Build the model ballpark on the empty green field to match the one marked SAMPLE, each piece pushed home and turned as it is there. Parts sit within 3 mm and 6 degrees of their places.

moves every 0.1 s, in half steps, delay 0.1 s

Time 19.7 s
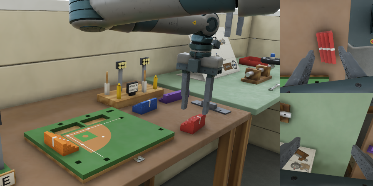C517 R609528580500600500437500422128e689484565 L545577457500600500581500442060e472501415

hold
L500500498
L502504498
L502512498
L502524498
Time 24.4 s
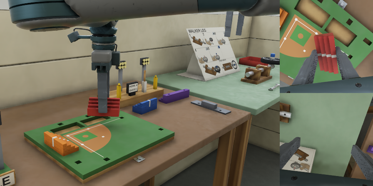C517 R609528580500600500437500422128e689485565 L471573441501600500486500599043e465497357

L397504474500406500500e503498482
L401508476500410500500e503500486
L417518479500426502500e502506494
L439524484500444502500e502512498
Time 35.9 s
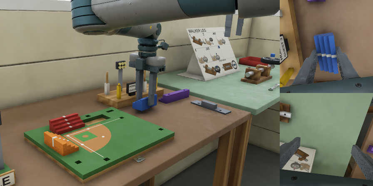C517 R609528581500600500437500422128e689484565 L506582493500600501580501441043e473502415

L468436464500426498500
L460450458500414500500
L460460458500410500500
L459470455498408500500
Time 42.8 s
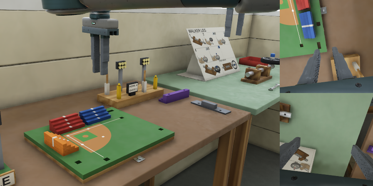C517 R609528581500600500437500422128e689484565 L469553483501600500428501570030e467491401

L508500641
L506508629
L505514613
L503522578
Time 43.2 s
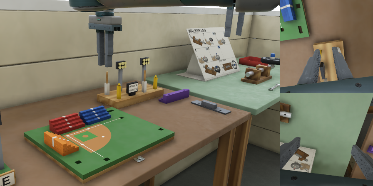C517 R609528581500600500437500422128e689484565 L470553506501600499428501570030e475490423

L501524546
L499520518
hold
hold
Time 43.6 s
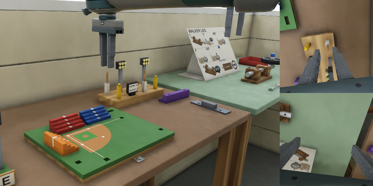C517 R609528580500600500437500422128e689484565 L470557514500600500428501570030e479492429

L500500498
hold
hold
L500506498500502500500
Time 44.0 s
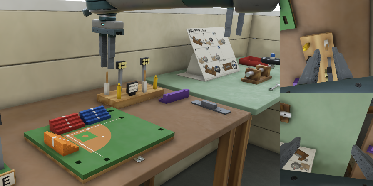C517 R609528580500600500437500422128e689484565 L470557515500600500428500570030e479492429

L500514498
L500530498
L500546498
L500562498
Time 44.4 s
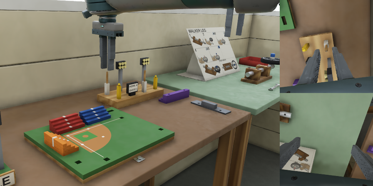C517 R609528580500600500437500422128e689484565 L470561515500600500429500570030e479494430

L500572498
L500572496
L500566496
L500548498
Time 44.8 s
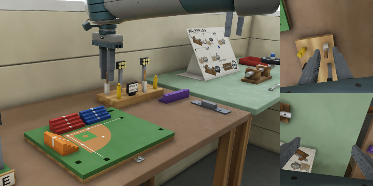C517 R609528580500600500437500422128e689484565 L470572515500600500429500570030e481501430

L502534498
hold
hold
L500500496
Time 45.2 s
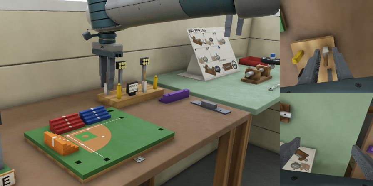C517 R609528580500600500437500422128e689484565 L470578515500600500429500570030e481503430

hold
L500498496500500500470
hold
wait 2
L500498498
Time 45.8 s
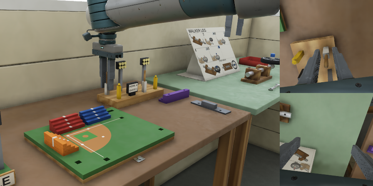C517 R609528580500600500437500422128e689484565 L470578515500600500429500570019e481503430

hold
hold
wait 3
L500486496
L500470494
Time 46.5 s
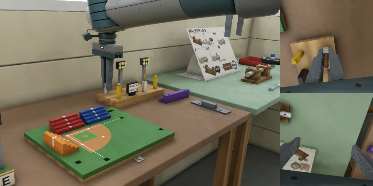C517 R609528580500600500437500422128e689484565 L470578515500600500429500570013e481503430

L500444494
L501424490
L494412466
L490412433
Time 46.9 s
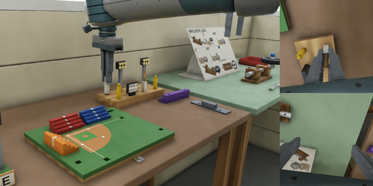C517 R609528581500600500437500422128e689484565 L470568514500600500429500570013e479497428

L482436397
L478462372500498498500
L476484360
L477494356
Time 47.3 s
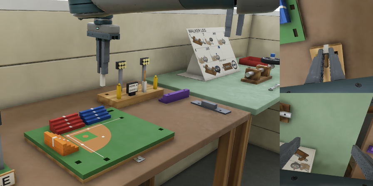C517 R609528580500600500437500422128e689484565 L466559495499600501428499570013e469494409

L479500356
L478504358
L478516362
L480530375
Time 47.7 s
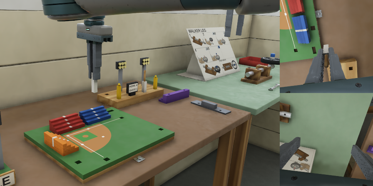C517 R609528580500600500437500422128e690484565 L462560473500600501428499570013e464495387

L485544411
L493552449
L499548480
L500538494e502514502
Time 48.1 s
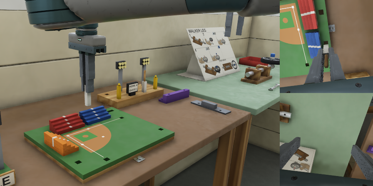C517 R609528580500600500437500422128e689484565 L460568461501600500428500570013e464499376

L500526498
L500516498
hold
hold
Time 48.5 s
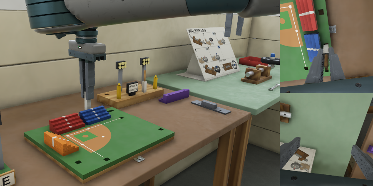C517 R609528580500600500437500422128e689484565 L460572461500600500428500570013e464500376

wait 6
L500500498
L500506498
L502510500
L502514498
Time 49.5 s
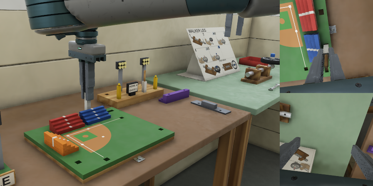C517 R609528580500600500437500422128e689484565 L460572461500600500428500570013e464500376

L502514498
L500514498
L500514498
L502512498
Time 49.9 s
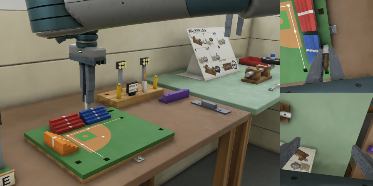C517 R609528580500600500437500422128e689484565 L460575461500600500428500570013e464502376

L502514496
L502512496
L502514496
L502514498
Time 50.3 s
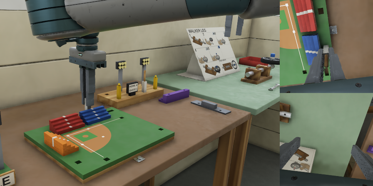C517 R609528580500600500437500422128e689484565 L461577461500600500428500570013e465503376

L502514498
hold
L500500498
hold
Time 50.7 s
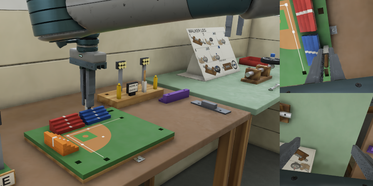C517 R609528580500600500437500422128e689484565 L461577461499600500428500570013e465503377

hold
hold
hold
hold
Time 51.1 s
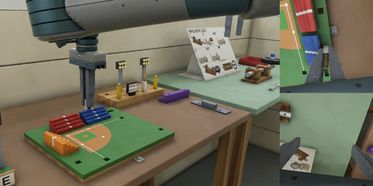C517 R609528580500600500437500422128e689484565 L461577461500600500428500570013e465503376

L502500496500500500510
L502500496500500500509
hold
L500498498
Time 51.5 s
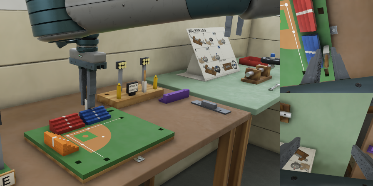C517 R609528581500600500437500422128e689484565 L461578461500600500428500570022e465503376

L500492498
L500480498
L500458498
L500432498
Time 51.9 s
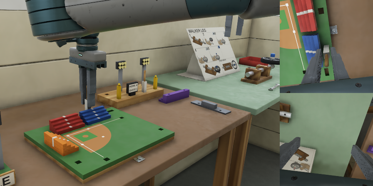C517 R609528580500600500437500422128e689484565 L461575461500600500428500570022e464502376

L502404500
L504382500
L517380519
L539400550
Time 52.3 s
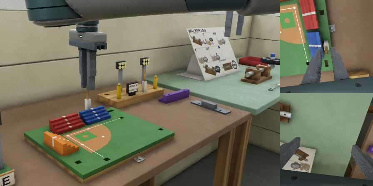C517 R609528580500600500437500422128e689484565 L461558462500600500428500570022e463494377

L561432584
L576462607
L581482615500500500508e520490625
L585494617e526490626
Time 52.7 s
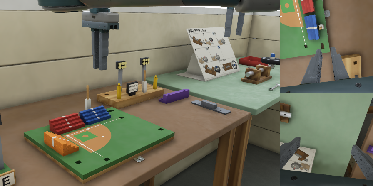C517 R609528581500600500437500422128e689484565 L472549478500600500428500570027e465490394

L585498615e533492624
L585498615e540496627
L585496615e548502627
L583498617e556498628
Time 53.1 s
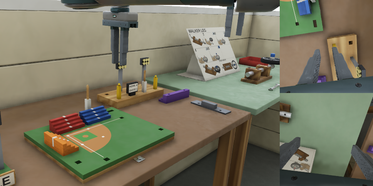C517 R609528581500600500437500422128e689484565 L486549498500600500428500570030e471489414

L585502615502502500500e563500624
L583504615e571498624
L580512607e573506615
L568526594
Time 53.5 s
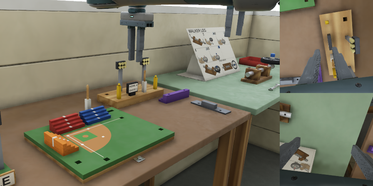C517 R609528581500600500437500422128e689484565 L500550518500600499429501570030e482488435

L552538571
L532542542
L515534519
hold
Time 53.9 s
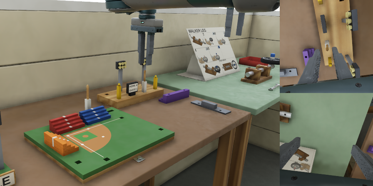C517 R609528581500600500437500422128e689484565 L507556527500600500429500570030e489492444

hold
hold
hold
L500506498
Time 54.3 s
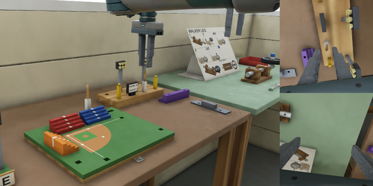C517 R609528580500600500437500422128e689484565 L507557528500600500429500570030e489492444

L500514498
L498530498
L500546498
L500562498
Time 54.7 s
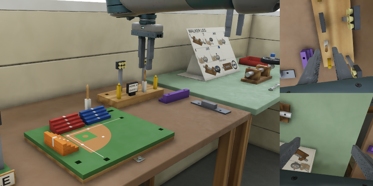C517 R609528580500600500437500422128e689484565 L507562528500600500429500570030e490495444

L500572498
L500572496
L500564496
L502548498
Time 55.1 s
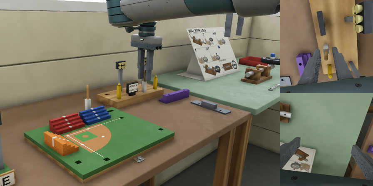C517 R609528581500600500437500422128e689484565 L507574528500600500429500570030e491502444

L500532498
L502518498
hold
hold
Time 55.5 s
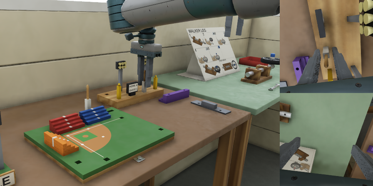C517 R609528580500600500437500422128e689484565 L507578528500600500429500570030e492504444

hold
L500496496500498500470
hold
hold
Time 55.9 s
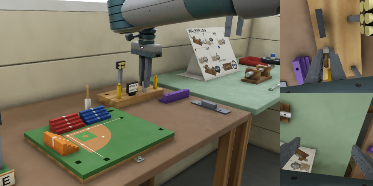C517 R609528580500600500437500422128e689484565 L507578528500600500428500570013e492504444

hold
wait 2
L500486498
L500470498
L498444496
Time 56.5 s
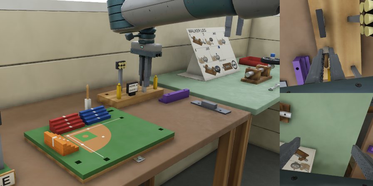C517 R609528581500600500437500422128e689484565 L507577528500600500428500570013e491503444

L498422492
L489400481
L478388467
L461390446
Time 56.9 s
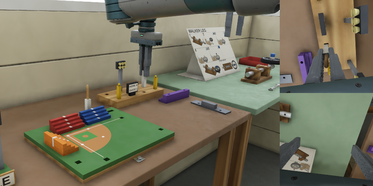C517 R609528581500600500437500422128e689484565 L505562526500600501428499570013e488495441

L448400427
L435414412
L428430401
L424446395
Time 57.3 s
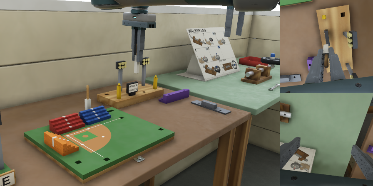C517 R609528580500600500437500422128e689484565 L496547513500600501428499570013e478487429

L420460391
L419472389
L419482387
L419492385
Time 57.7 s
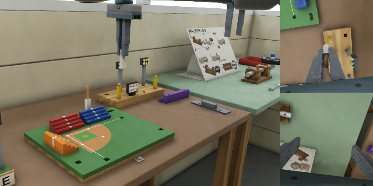C517 R609528580500600500437500422128e689484565 L482542495500600501428499570013e470485411

L419496385
L417498385
L417500387
L417504387
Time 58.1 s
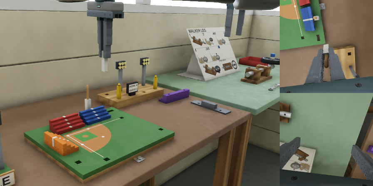C517 R609528580500600500437500422128e689484565 L468542477500600501428500570013e464486392

L419510387
L419522389
L420536391
L426554397
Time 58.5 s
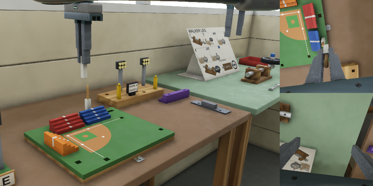C517 R609528580500600500437500422128e690484565 L454545459500600501428500570013e463488374

L432570406
L444588425
L459598443
L478592467
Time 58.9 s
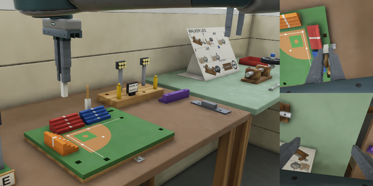C517 R609528580500600500437500422128e689484565 L444558445501600500428500570013e464494362

L491576483e505528490
L498554492
L500538496
L500524498
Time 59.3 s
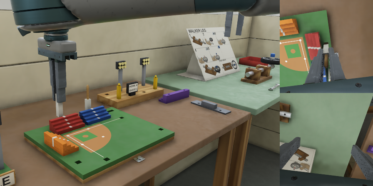C517 R609528580500600500437500422128e689484565 L443570443500600500428500570013e465498361

L500516498
hold
hold
hold
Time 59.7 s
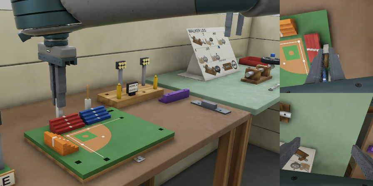C517 R609528580500600500437500422128e689484565 L443572443500600500428500570013e465499361

hold
hold
hold
L502498500
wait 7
L502502498
L502506498
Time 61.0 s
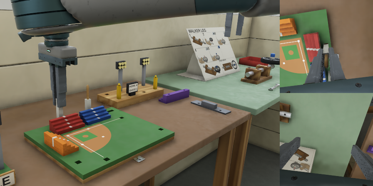C517 R609528580500600500437500422128e689484565 L443572444500600500428500570013e465499361

L502510496
L502512496
L502512496
L502514498
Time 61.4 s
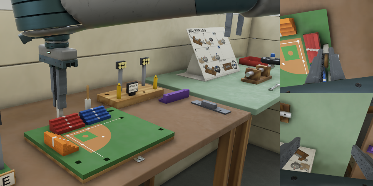C517 R609528580500600500437500422128e689484565 L443574444500600500428500570013e465500361

L502514498
L502514498
L502514496
L502514496
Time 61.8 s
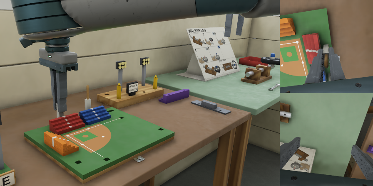C517 R609528580500600500437500422128e689484565 L443576444500600500428500570013e465501361

L502514496
L502514496
L502514496
hold
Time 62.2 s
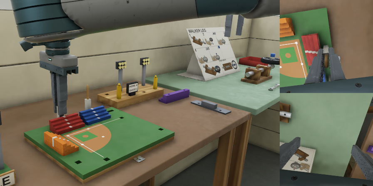C517 R609528580500600500437500422128e689484565 L443578444499600501428499570013e465502361

L500500498
hold
hold
hold
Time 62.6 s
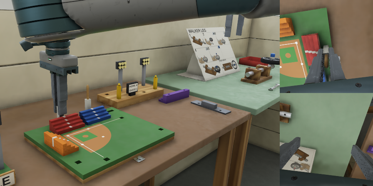C517 R609529580500600500437500422128e689484565 L443578444500600500428500570013e465502361

hold
hold
L502500496500500500510
L502500496500500500509
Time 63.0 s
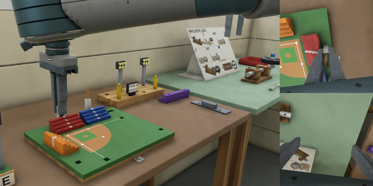C517 R609528580500600500437500422128e689484565 L443578444500600500428500570013e465502361

hold
hold
L500492498
L500480498
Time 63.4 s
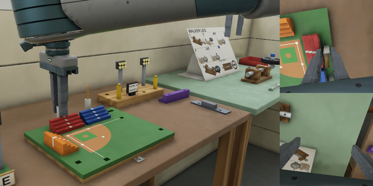C517 R609528580500600500437500422128e689484565 L444578443500600500428500570022e465502361

L500460498
L502436498
L502412498
L506388502500504500500
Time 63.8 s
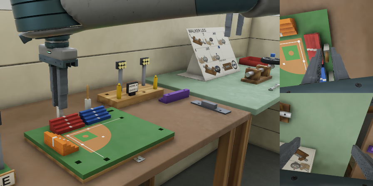C517 R609528580500600500437500422128e689484565 L443569443500600501428499570022e465498360

L519390513500518500500
L548414539500544500500
L574448563498568500500
L591474578498584500500
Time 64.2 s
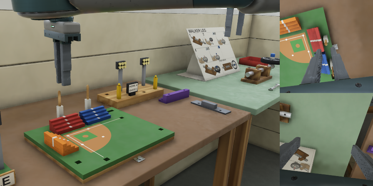C517 R609528580500600500437500422128e689484565 L449554448500600501443499582022e464492364

L597488582500590500514e495490580
Re496500502 L599496582500592500500e499496584
L599498582500592500500e503500590
L599496582500592498500e506504595
